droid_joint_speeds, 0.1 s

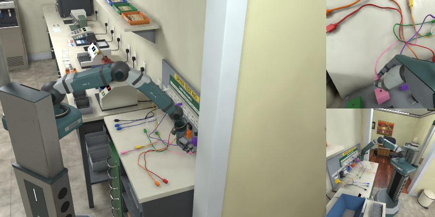R joints 57 66 71 26 -136, 403 -585 905, 1 -77 -63, 26 61 -75, 2, tips 15 36 124, 16 60 126, 6 45 63. Torso joints 769. Base. Camera -946 -1194 2007, 75 44 -50, 50 -86 0

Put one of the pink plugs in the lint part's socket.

[-0.02, 0.10, -0.23, 0.13, 0.02, 1.00, 0.000, 0.000, 0.000, 0.000, 0.000, 0.000, 0.000, 0.000, 0.000, 0.000, 0.000, 0.000, 0.00]
